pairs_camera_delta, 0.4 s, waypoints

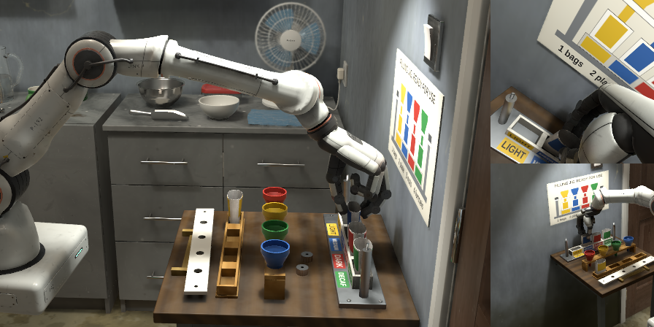R 238 95 1418, -1 93 36, 100 3 -3, 24, tips 22 43 177, 34 88 177, 9 89 178, -14 58 86, -30 57 78. Base. Camera 694, 1 -94 -35

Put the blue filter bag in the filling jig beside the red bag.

position x=+0 y=+13 z=+5 rotation rx=+0.0 ry=+0.1 rz=-0.1 grip=-3 thumb thumb_x=+0 thumb_y=+2 thumb_z=+0 index index_x=+0 index_y=-2 index_z=-1 middle middle_x=+0 middle_y=-1 middle_z=+0 ring ring_x=-1 ring_y=-1 ring_z=+0 little little_x=+1 little_y=+0 little_z=+0 | base forward=+0 left=+0 turn_left=+0.0
